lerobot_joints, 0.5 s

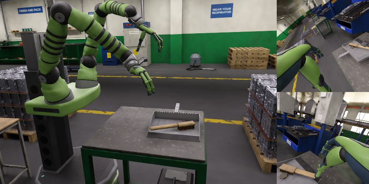R joints 2 28 16 116 -106 72 149, 674 -295 197, 44 -20 -87, 37 -85 38, 63, tips 14 2 145, 23 79 144, 6 80 144. L joints -35 18 -1 96 -46 51 53, 595 31 367, 0 0 -100, -100 0 0, 118, tips 15 27 141, 23 -110 144, 6 -110 144. Torso joints 430. Camera 890 -1231 485, -27 92 -29, 96 27 -4
{"right_j1.pos": 1.6, "right_j2.pos": 28.5, "right_j3.pos": 16.1, "right_j4.pos": 116.1, "right_j5.pos": -105.7, "right_j6.pos": 72.4, "right_j7.pos": 149.0, "right_grip.pos": 53, "right_thumb_x.pos": 14.4, "right_thumb_y.pos": 2.0, "right_thumb_z.pos": 145.3, "right_index_x.pos": 22.6, "right_index_y.pos": 79.5, "right_index_z.pos": 143.9, "right_middle_x.pos": 6.0, "right_middle_y.pos": 79.9, "right_middle_z.pos": 144.1, "left_j1.pos": -34.8, "left_j2.pos": 18.3, "left_j3.pos": -0.5, "left_j4.pos": 96.3, "left_j5.pos": -46.1, "left_j6.pos": 51.3, "left_j7.pos": 52.7, "left_grip.pos": 100, "left_thumb_x.pos": 15.1, "left_thumb_y.pos": 27.5, "left_thumb_z.pos": 140.9, "left_index_x.pos": 23.2, "left_index_y.pos": -110.2, "left_index_z.pos": 143.8, "left_middle_x.pos": 6.1, "left_middle_y.pos": -110.3, "left_middle_z.pos": 143.7, "t1.pos": 429.8}

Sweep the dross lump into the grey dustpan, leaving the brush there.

{"right_j1.pos": 1.3, "right_j2.pos": 27.0, "right_j3.pos": 16.5, "right_j4.pos": 117.1, "right_j5.pos": -104.5, "right_j6.pos": 72.6, "right_j7.pos": 148.4, "right_grip.pos": 53, "right_thumb_x.pos": 14.5, "right_thumb_y.pos": 1.6, "right_thumb_z.pos": 145.2, "right_index_x.pos": 22.5, "right_index_y.pos": 80.1, "right_index_z.pos": 143.8, "right_middle_x.pos": 6.1, "right_middle_y.pos": 80.0, "right_middle_z.pos": 144.0, "left_j1.pos": -34.8, "left_j2.pos": 18.3, "left_j3.pos": -0.5, "left_j4.pos": 96.4, "left_j5.pos": -46.1, "left_j6.pos": 51.3, "left_j7.pos": 52.8, "left_grip.pos": 100, "left_thumb_x.pos": 15.1, "left_thumb_y.pos": 27.5, "left_thumb_z.pos": 140.9, "left_index_x.pos": 23.2, "left_index_y.pos": -110.2, "left_index_z.pos": 143.8, "left_middle_x.pos": 6.1, "left_middle_y.pos": -110.3, "left_middle_z.pos": 143.7, "t1.pos": 429.8}
